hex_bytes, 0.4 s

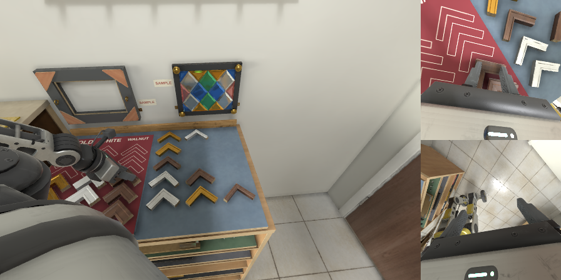R 440 184 -107, 0 100 0, 82 0 -57, 110. L -275 484 359, 29 89 35, 77 0 -64, 40. Base. Head 35 43. Camera 544, 0 68 73, 100 0 0

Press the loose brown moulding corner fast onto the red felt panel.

8008008008008008000007F07F9830800800800A2D800800800800800
